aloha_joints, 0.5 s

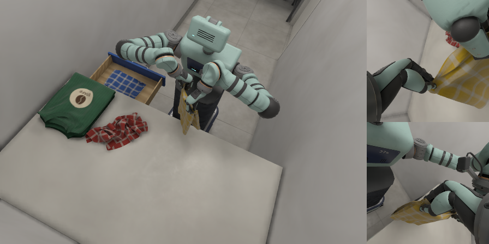R joints 117 48 -50 98 159 -99 7, 388 15 1114, 0 0 -100, -36 93 0, 0, tips 12 29 105, 18 41 105, 3 41 106. L joints 123 65 -58 114 126 -116 86, 479 105 1114, 12 22 -97, -89 45 -1, 0, tips 13 -29 105, 18 -41 105, 4 -43 106. Torso joints 133. Base. Camera 934 227 1898, -43 -14 -89, -49 87 10
[2.153, 1.130, -1.020, 1.991, 2.203, -2.030, 1.493, 0.00, 0.013, -0.029, 0.105, 0.018, -0.041, 0.105, 0.004, -0.043, 0.106, 2.036, 0.839, -0.876, 1.712, 2.774, -1.724, 0.116, 0.00, 0.012, 0.029, 0.105, 0.018, 0.041, 0.105, 0.003, 0.041, 0.106, 0.133, 0.000, 0.000, 0.000]

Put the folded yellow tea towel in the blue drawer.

[2.168, 1.133, -1.023, 2.002, 2.215, -2.036, 1.507, 0.00, 0.019, -0.068, 0.081, 0.014, -0.015, 0.089, 0.004, -0.029, 0.097, 2.042, 0.847, -0.872, 1.730, 2.776, -1.718, 0.127, 0.00, 0.018, 0.067, 0.083, 0.014, 0.016, 0.090, 0.005, 0.027, 0.097, 0.133, -0.008, -0.010, -0.126]
